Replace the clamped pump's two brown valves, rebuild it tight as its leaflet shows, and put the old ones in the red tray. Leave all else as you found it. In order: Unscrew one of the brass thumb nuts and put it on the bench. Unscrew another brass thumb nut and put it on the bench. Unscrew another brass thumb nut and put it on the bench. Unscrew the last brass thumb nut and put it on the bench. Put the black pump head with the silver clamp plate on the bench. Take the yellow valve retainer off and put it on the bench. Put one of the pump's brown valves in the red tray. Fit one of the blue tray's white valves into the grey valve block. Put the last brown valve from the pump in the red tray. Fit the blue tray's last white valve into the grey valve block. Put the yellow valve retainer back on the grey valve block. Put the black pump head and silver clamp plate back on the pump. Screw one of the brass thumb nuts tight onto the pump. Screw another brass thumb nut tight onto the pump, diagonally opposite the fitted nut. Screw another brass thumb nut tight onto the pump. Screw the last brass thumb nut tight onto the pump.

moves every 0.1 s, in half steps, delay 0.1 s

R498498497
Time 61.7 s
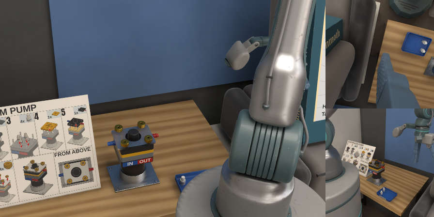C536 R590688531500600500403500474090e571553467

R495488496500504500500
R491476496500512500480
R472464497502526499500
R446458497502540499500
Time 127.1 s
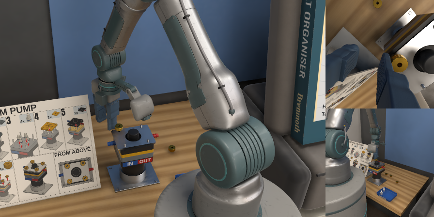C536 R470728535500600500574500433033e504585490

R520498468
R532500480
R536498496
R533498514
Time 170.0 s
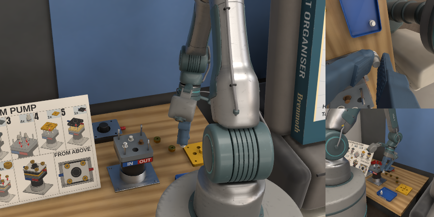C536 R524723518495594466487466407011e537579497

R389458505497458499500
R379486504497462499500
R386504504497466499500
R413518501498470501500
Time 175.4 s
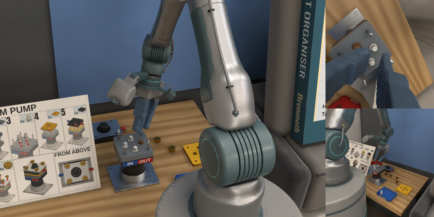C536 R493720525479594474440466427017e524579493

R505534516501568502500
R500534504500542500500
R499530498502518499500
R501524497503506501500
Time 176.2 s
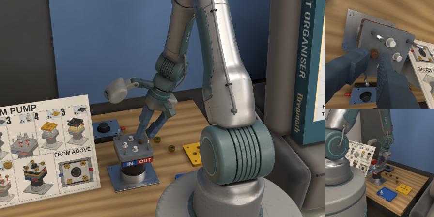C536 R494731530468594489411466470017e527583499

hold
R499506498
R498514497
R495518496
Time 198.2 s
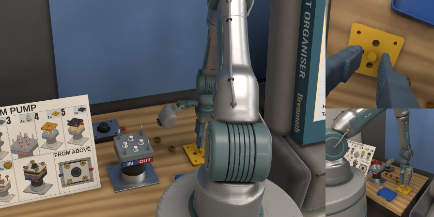C536 R546758554499600500406500467027e546603519

R495540510
R497536507
R498528501502500499497
R501514497
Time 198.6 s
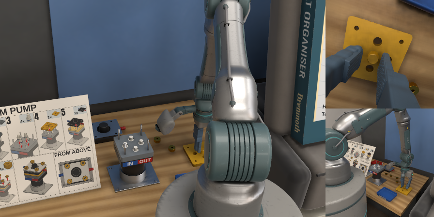C536 R545766556500600500406499467027e546611523

R502504499500500500500
R503500501
hold
hold
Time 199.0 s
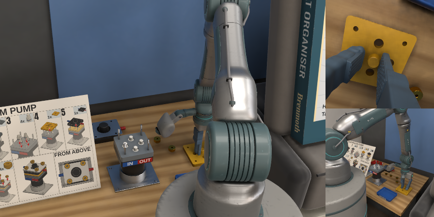C536 R545768556500600500406500467024e546613524

R498496497500500500486
hold
R501498497
hold
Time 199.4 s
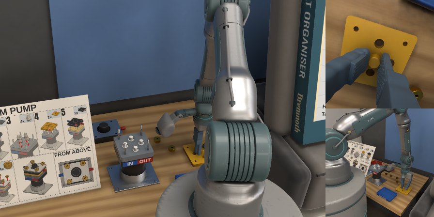C536 R545768556500600500406500467017e546613524

hold
R499498498
hold
hold
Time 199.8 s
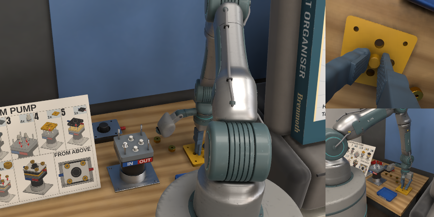C536 R545768556499600499406499467016e546613524

R499486498
R499468498
R500444496
R500424496
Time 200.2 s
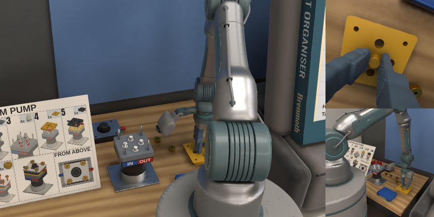C536 R545766557500600500406500467016e546611523

R501402497
R498384497
R492374495
R484374489499500498500
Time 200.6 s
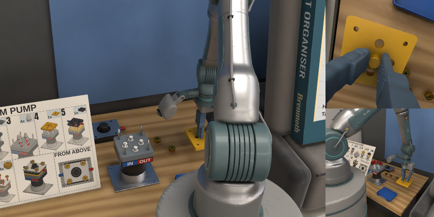C536 R545746556500600500406500467016e546595513

R463384479
R438400466
R413424456
R396448448
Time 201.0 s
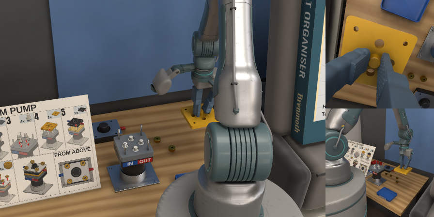C536 R538722553500600500406500467016e542579497

R388472444
R384486441
R384496441
R385500443
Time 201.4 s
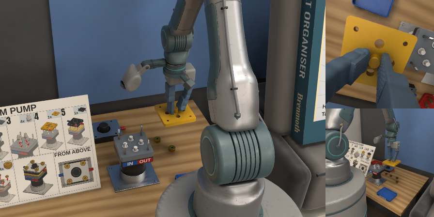C536 R515715542501600500406501467016e530573487

R394502446
R408504452
R431506463
R453508475
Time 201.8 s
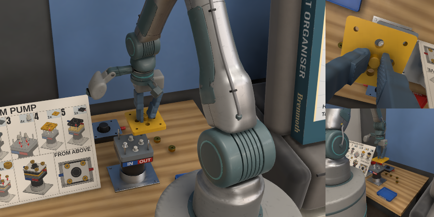C536 R493715531501600500406501467016e519572482

R475514487
R492522495
R502526499
R503522498
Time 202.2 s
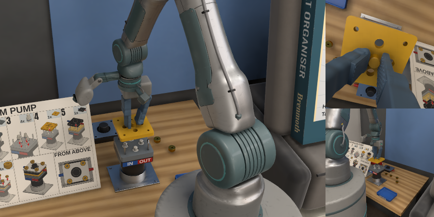C536 R486719527501600500406500467016e515574482

R502512499
hold
hold
hold
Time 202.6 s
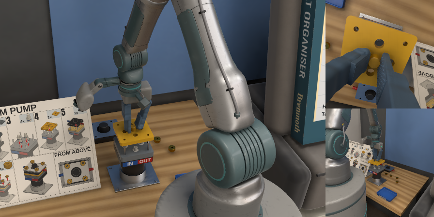C536 R486722527500600500406500467016e513576484

hold
hold
R503496498
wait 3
R504498500
R503502501500502500500
R502504499
R502506499
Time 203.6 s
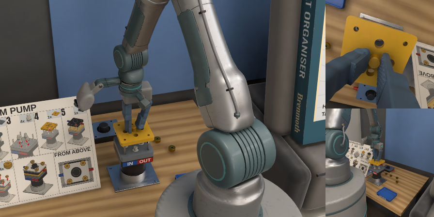C536 R486723528500600499405500468016e513576485

R502506499
R502508499
R502508499
R503508498
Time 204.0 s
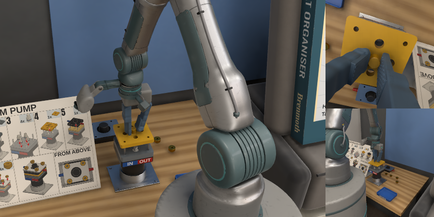C536 R486725528500600500405500468016e513578486

R503506498
hold
hold
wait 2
R502498499
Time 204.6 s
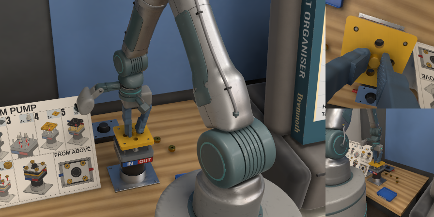C536 R486727528500600500405500468016e512579487

R502500499
R502502499
R502502499
R502502499
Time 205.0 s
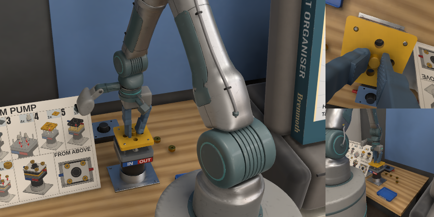C536 R486727528500600500405500468016e512579488

R502504499
R503506498
R503508498
R503508498
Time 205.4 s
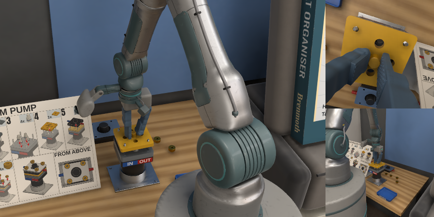C536 R486729528500600500405500468016e511580488

R501508497
R502508499
R502508499
R502508499501500502500
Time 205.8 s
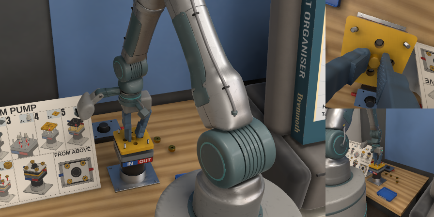C536 R486731528500600500405500468016e510582490

R502508499
R503508498
R502508499
R502506499
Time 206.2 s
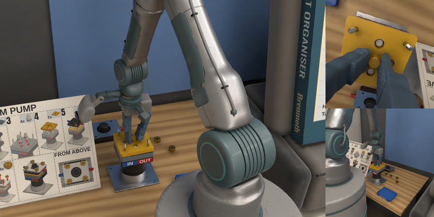C536 R486734528500600500405500468016e509583491

hold
hold
R502496499500500500500
hold
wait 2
